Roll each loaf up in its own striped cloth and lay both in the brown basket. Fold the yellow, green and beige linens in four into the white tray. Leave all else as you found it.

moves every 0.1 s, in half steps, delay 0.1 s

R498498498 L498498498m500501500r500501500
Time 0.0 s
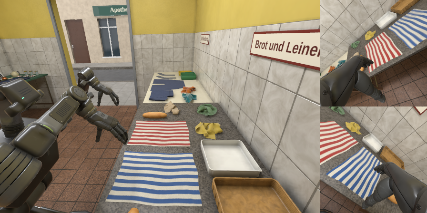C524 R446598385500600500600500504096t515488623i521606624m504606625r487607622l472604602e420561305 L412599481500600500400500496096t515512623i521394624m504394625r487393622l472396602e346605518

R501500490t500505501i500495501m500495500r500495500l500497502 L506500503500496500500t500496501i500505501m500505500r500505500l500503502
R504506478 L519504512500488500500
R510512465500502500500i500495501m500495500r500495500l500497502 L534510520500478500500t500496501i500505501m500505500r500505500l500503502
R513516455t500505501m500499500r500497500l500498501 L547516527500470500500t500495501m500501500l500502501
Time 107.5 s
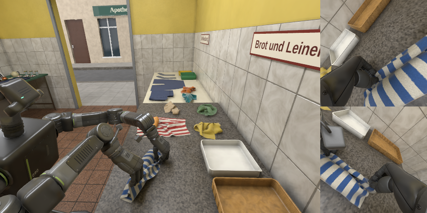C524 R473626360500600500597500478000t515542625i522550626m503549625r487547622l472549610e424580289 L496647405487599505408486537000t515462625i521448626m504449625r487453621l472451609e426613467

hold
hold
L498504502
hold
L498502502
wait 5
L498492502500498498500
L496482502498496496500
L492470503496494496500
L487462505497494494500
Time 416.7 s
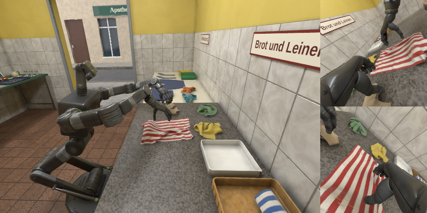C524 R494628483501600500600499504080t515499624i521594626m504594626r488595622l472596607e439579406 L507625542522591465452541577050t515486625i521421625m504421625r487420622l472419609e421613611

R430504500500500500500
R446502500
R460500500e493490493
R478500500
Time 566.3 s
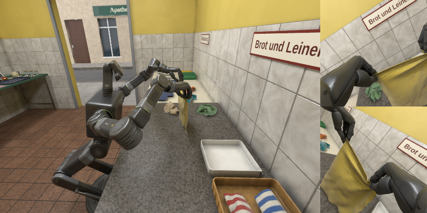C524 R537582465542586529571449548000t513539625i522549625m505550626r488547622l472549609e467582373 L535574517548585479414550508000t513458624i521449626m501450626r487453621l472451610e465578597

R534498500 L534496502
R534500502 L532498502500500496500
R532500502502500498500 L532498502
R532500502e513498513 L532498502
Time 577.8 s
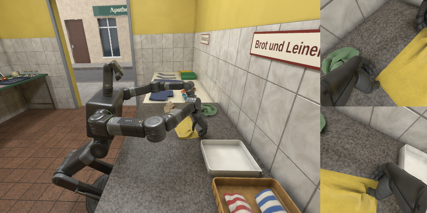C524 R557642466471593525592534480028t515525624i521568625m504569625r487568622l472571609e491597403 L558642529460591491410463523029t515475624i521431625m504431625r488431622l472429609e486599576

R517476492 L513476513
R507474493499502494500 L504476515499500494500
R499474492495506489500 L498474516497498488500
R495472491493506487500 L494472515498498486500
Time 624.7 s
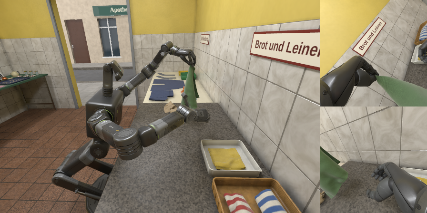C524 R554611458501563577599489508042t515519624i521575625m504575625r487576621l473578609e467592370 L552546517556582486444550566000t513456624i522450626m506449626r487453621l472451609e472569583

L489500495514524500500
L487498494514524498500
L487500494516524498500
L489498495516524498500
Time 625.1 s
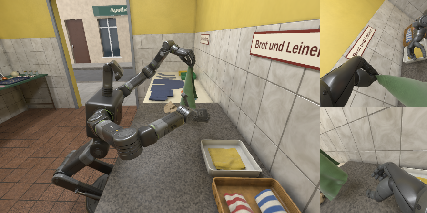C524 R554611458501563577599489508042t515519624i521575625m504575625r487576621l473578609e467592370 L549546515554583485458542581000t513456624i522450626m506448626r487453621l472451609e473568581

L487498493514524498500
L487500493514524498500
L487500494516524498500
L487498494516524498500
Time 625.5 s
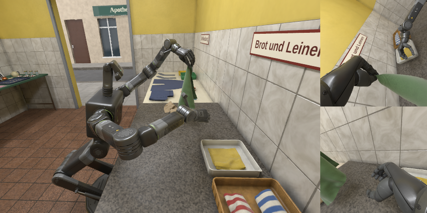C524 R554611458501564577599489508042t515519624i521575625m504575625r487576621l473578609e467592370 L547547513553584485474532591000t513455624i522450626m506448626r487453621l472451609e475567577

L487498494514524498500
L489500495514524498500
L488500497517524496500
L487500494516524498500
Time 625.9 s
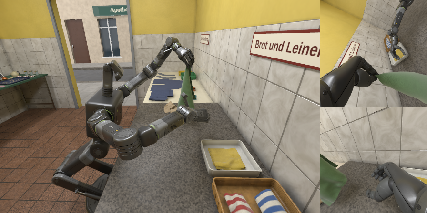C524 R554611458501564577599489508042t515519624i521575625m504575625r487576621l473578609e467592370 L545547512552584486492522597000t512455624i522450625m506448626r487453621l472451609e476565572

L487500494514524498500t507467482
L487500494514524498500
L489500495516524498500
L489500495516524498500
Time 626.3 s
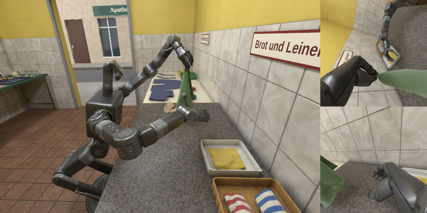C524 R554611458501563577599489508042t515519624i521575625m504575625r487576621l473578609e467592370 L543547511551585486509511599000t512455624i522451625m506447626r487453621l472451609e477562565

L489500495514522498500
L488500497512518497500
L490500499510514497500
L492500501506512499500
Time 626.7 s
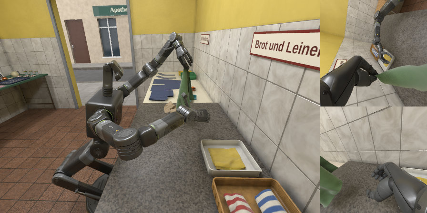C524 R554611458501563577599489508042t515519624i521575625m504575625r487576621l473578609e467592370 L541548509550585487523501597000t512455624i522451625m506447626r487453621l472451609e477560559

L494500501504506500500
hold
hold
hold
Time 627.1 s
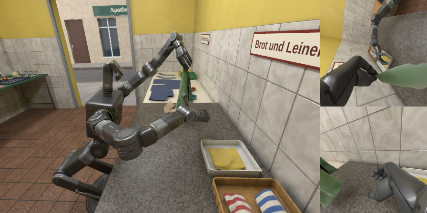C524 R554611458501563577599489508042t515519624i521575625m504575625r487576621l473578609e467592370 L541548509550586487526499597000t512455624i522451625m506447626r487453621l472451609e477559558

hold
hold
hold
hold
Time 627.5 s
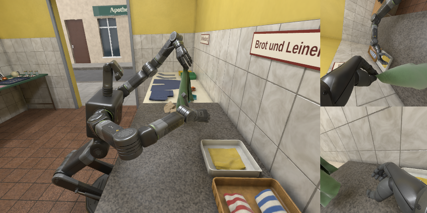C524 R554611458501563577599489508042t515519624i521575625m504575625r487576621l473578609e467592370 L541548509550586487526499597000t512455624i522451625m506447626r487453621l472451609e477559558

hold
hold
hold
hold
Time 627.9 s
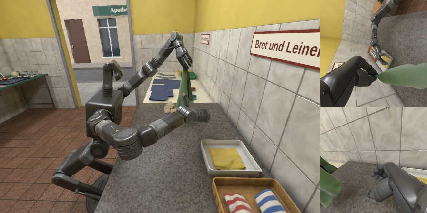C524 R554611458501563577599489508042t515519624i521575625m504575625r487576621l473578609e467592370 L541548509550586487526499597000t512455624i522451625m506447626r487453621l472451609e477559558

hold
hold
R507486507502496502500t500505500i500496500m500495500r500496500l500495500
R519472512506492505500
R532460520508488505500t500505500i500496500m500495500r500496500l500495500
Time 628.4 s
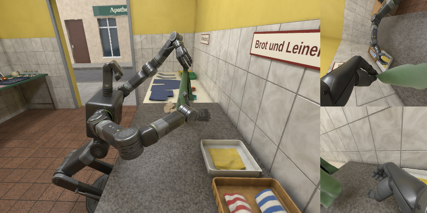C524 R555608459498562578599490510035t515522624i521572625m504572625r487573621l473574609e470592372 L541548509550586487526499597000t512455624i522451625m506447626r487453621l472451609e477559558

R537454526509484507500i500499500m500499500r500497500
R535452532511482507500t501512497i500494499m500497499
R530456536513482507500t500501500i500500501m500499500
R524462537513482509500t501508498i500496499m500497499
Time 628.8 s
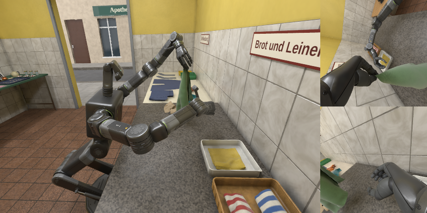C524 R563599465484555582597495522023t516530623i521568625m504569625r487570621l472572609e480594383 L541548509550586487526499597000t512455624i522451625m506447626r487453621l472451609e477559558

R520468540513480509500t499494502i500501501m500501501
R514474542513480507500
R509480543513482507500
R505484545513482507500t500498500
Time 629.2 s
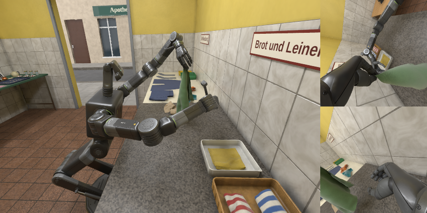C524 R566593473469545583593498536029t515525625i521569626m504569626r487570621l472572609e488595397 L541548509550586487526499597000t512455624i522451625m506447626r487453621l472451609e477559558

R503488547511482507500
R503492549511482509500
R499496550511482509500
R488504555508488505500
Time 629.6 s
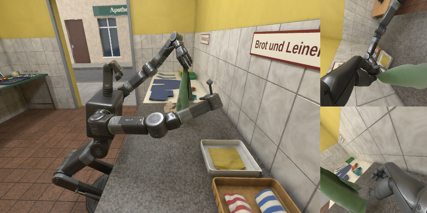C524 R566591483455536582587500548030t515524624i521569626m504569626r487570621l472572609e494596413 L541548509550586487526500597000t512455624i522451625m506447626r487453621l472451609e477559558

R476512558
R468516553
R469518543e496514479
R474516531502500500500e498510486
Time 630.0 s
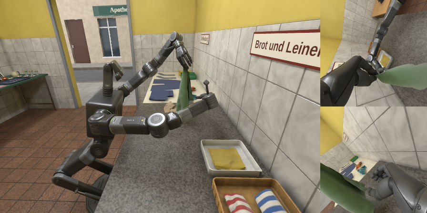C524 R561595495453535581587500550030t515524624i521569626m504569626r487570621l472572609e494599411 L541548509550586487526500597000t512455624i522451625m506447626r487453621l472451609e477559558

R479512522
R487504513
hold
hold
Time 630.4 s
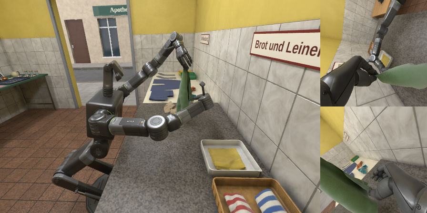C524 R558597498453534581586500550030t515524624i521569626m504569626r487570621l472572609e494600409 L541548509550586487526500597000t512455624i522451625m506447626r487453621l472451609e477559557

R498498500
hold
hold
hold
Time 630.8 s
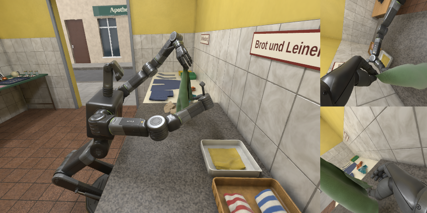C524 R559597498453534581586500550030t515524624i521569626m504569626r487570621l472572609e494600409 L541548509550586487526500597000t512455624i522451625m506447626r487453621l472451609e477559557

hold
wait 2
R493500505
R489504513
R484508520
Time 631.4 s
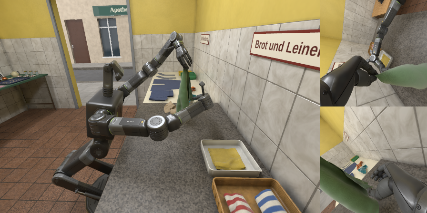C524 R558597499453534581586500550030t515524624i521569626m504569626r487570621l472572609e494600409 L541548509550586487526500597000t512455624i522451625m506447626r487453621l472451609e477559557

R481510526
R481510528
R481510528498500500500
R483508522
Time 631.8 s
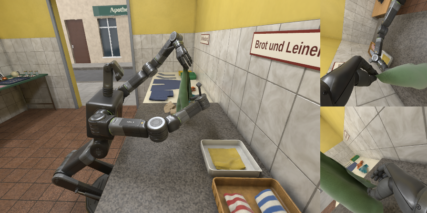C524 R554600505453534581586500550030t515524624i521569626m504569626r487570621l472572609e494602409 L541548510550586487526500597000t512455624i522451625m506447626r487453621l472451609e477559557

R486506515
hold
R496498502
hold
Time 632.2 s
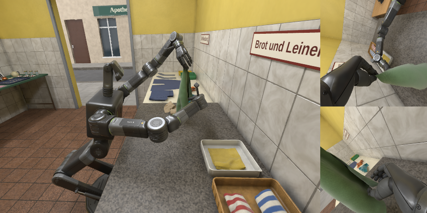C524 R553601507453535581586500550030t515524624i521569626m504569626r487570621l472572609e494602408 L541548510550586487526500597000t512455624i522451625m506447626r487453621l472451609e477559557

hold
hold
R498498500t500504500i500495500m500496500r500498500l500497500
Rt500505500i500493500m500494500r500496500l500495500
Rt500505500i500493500l500495500
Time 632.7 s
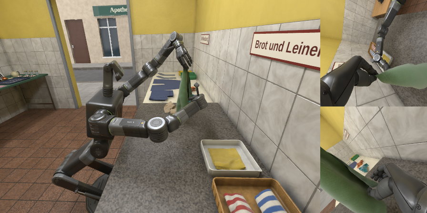C524 R553601507453535581586500550026t515526624i521567626m504568626r487569621l472570609e494602408 L541548509550586487526500597000t512455624i522451625m506447626r487453621l472451609e477559557

Rt500505500i500493499m500494499r500496500l500495500
Rt500504500i500493500m500494500r500496500l500495500
Rt500504500i500494500m500495500r500496500l500495500
Rt500504500i500494500m500495500r500496500l500495500
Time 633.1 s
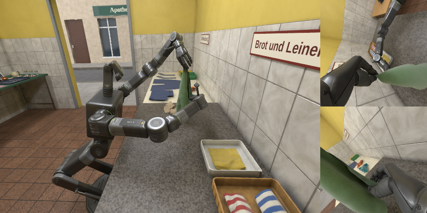C524 R553601507453535581586500550012t515532624i521558626m504560625r487564621l472564609e494602408 L541548509550586487526500597000t512455624i522451625m506447626r487453621l472451609e477559557

Rt500504500i500493500m500494500r500496500l500495500
Rt500505500m500495500r500496500l500494500
Rt500505500i500493499m500495500r500496500l500494500
Rt500505500m500494500r500496500l501494500
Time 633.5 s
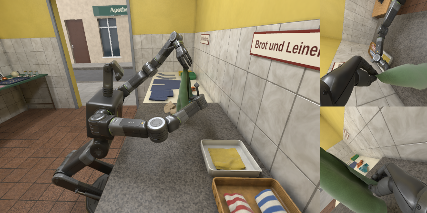C524 R553601507453535581586500550001t515537625i521551626m504554626r487559621l472557609e494602408 L541548509550586487526500597000t512455624i522451625m506447626r487453621l472451609e477559557

Rt500506500m500494500r500496500l501494500
Rt500508499r500496500l500495500
Rt501513496i499494498m500497498r500492500
Rt503526489i498486494m501493495r500493500
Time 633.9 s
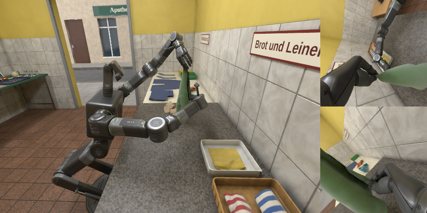C524 R553601507453535581586500550000t515537626i521549625m504549627r487554621l472550610e494602408 L541548509550586487526500597000t512455624i522451625m506447626r487453621l472451609e477559557

Rt505537481i497480490m501490494
Rt505538480i497479489m501490494
Ri496480490r500499500
hold
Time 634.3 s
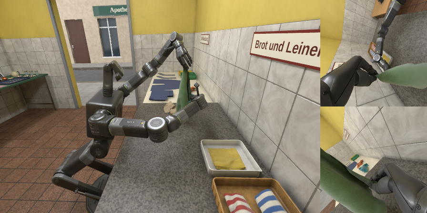C524 R553601507453535581586500550000t515541625i522549625m505549625r487547621l472549609e494602408 L541548509550586487526500597000t512455624i522451625m506447626r487453621l472451609e477559557

hold
hold
hold
hold
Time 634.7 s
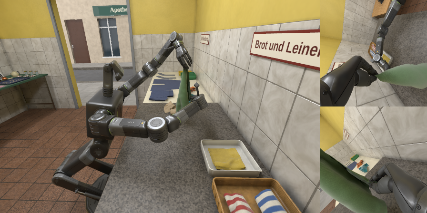C524 R553601507453535581586500550000t515541625i522549625m505549625r487547621l472549609e494602408 L541548509550586487526500597000t512455624i522451625m506447626r487453621l472451609e477559557

hold
R497498492496502498500 L498500502
R496500479492504495500 L498502502500502500500
R496498467489506491500 L496506504
R494498463487508489500 L494510503500502502500
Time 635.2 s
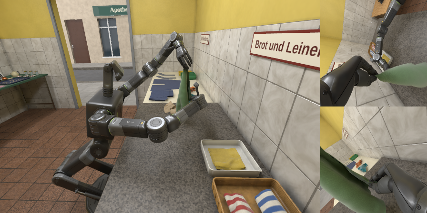C524 R553601504455538581587500549000t515541625i522549625m505549625r487547621l472549609e492600405 L541548510550586487526500596000t512455624i522451625m506447626r487453621l472451609e477560558

R492498461487508489500 L496510504e501504510
R492498461485508490500 L496508504502502502500
R492494461485508490500 L496508504
R492490461485508488500 L494510503500502502500
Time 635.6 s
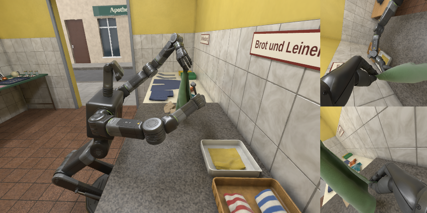C524 R552602495464550579590498543000t515541625i522549625m505549625r487547621l472549609e488595396 L541551511548587487527499596000t512455624i522451625m506447626r487453621l472451609e477561560

R492490463485508488500e479466472 L495510506500502502500
R492488465485508490500e481468476 L495508506
R492486465485508490500e480470478 L495508506500502502500
R492486465485508490500 L495510506500502502500
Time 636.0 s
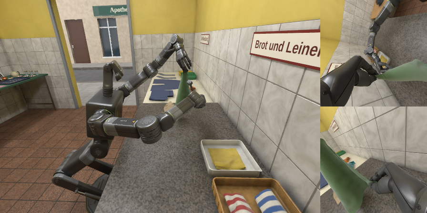C524 R552600487473561575592495538000t515541624i522549625m505549625r487547621l472549609e484589390 L540553511547587486528500596000t512455624i522451625m506447626r487453621l472451609e478563563

R492484467485508488500 L498510504502502502500
R489482469485508488500 L496510504
R489480471485508488500 L496510504500502502500
R489478473485508490500 L495508506500502502500
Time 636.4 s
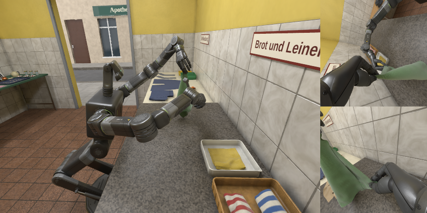C524 R551597480483570569594491533000t515541624i522549625m506549625r487547621l472549609e479583385 L540556512546588486530500596000t512455624i522451625m506447626r487453621l472451609e479564564

R489478475485508490500 L495508506
R487476474485508490500 L495508506502502502500
R487474474485508490500 L495510506
R488472477485508490500 L495510506500502502500
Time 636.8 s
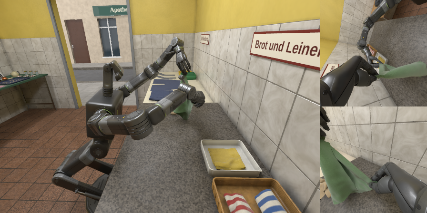C524 R549593473492578562595487528000t515542624i522549625m506549625r487547621l472549609e474577382 L540558513544589486531500595000t512455624i522451625m506447626r487453621l472451609e479566566

R488472479485508488500 L495508506500502502500
R486472482485508488500 L497508506
R486470482485508490500 L495508506502502502500
R488470485485508490500 L495510506
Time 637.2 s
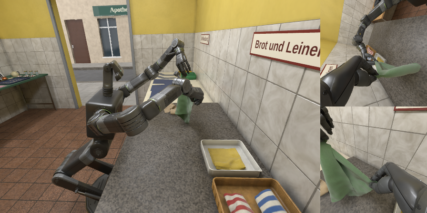C524 R547588469502585553595482524000t515542624i522550625m506549626r487547621l472549609e470571381 L540561514543589486532500595000t511455624i522451625m506447626r487453621l472451609e480568567

R487468487485508490500 L495510506500502502500
R485468490485508490500e481466506 L495508506500502502500
R485468492485508488500 L495508506
R485466492485508488500 L495508506502502502500
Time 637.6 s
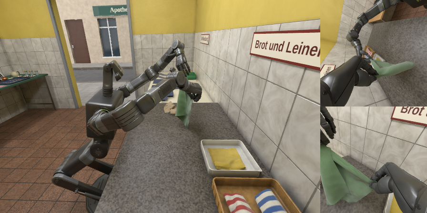C524 R545582465512589544595478521000t515542624i522550625m506549626r487547621l472549609e465565381 L539563514541590486533500594000t511455624i522451625m506447626r487453621l472451609e480570568

R485466492485508490500 L495510506
R487466494485508490500 L497510506500502502500
R486466498485508488500 L497508506500502502500
R486466500485508488500 L495508506
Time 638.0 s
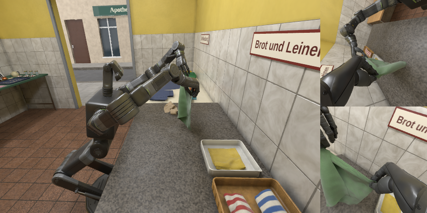C524 R543575463521592533594472518000t515542624i522550626m506550626r487547621l472549609e462559383 L539565515540591485534500594000t511455623i522451625m506447627r487453621l472451609e481571569

R486468500487508491500 L495508506502502502500
R486470500487506493500 L495508506
R490476503491504493500 L498506504
R494482503494504495500 L498502504
